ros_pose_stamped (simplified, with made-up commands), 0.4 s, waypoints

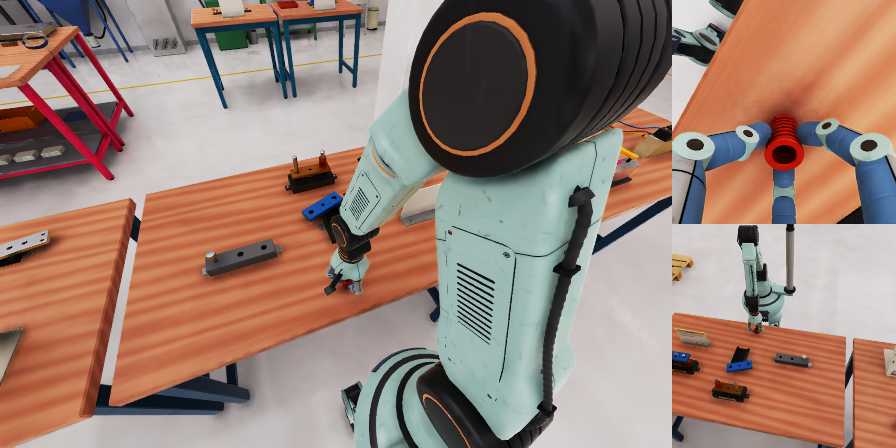R 306 51 33, 3 1 -100, 99 12 3, 24, tips 0 -20 146, 17 10 146, -17 10 146. Base. Head -20 52. Camera 40 184 658, 58 -21 -78, -35 -94 0
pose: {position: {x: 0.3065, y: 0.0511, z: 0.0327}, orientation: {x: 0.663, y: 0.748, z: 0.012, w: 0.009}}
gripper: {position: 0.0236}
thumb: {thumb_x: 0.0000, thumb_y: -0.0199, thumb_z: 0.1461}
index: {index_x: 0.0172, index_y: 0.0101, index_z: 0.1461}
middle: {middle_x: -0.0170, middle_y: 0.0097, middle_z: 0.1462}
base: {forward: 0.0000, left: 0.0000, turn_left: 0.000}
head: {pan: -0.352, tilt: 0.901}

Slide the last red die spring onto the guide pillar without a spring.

pose: {position: {x: 0.3064, y: 0.0510, z: 0.0346}, orientation: {x: 0.663, y: 0.748, z: 0.011, w: 0.010}}
gripper: {position: 0.0086}
thumb: {thumb_x: 0.0000, thumb_y: -0.0058, thumb_z: 0.1396}
index: {index_x: -0.0011, index_y: -0.0005, index_z: 0.1356}
middle: {middle_x: 0.0019, middle_y: -0.0008, middle_z: 0.1357}
base: {forward: -0.0004, left: 0.0000, turn_left: 0.000}
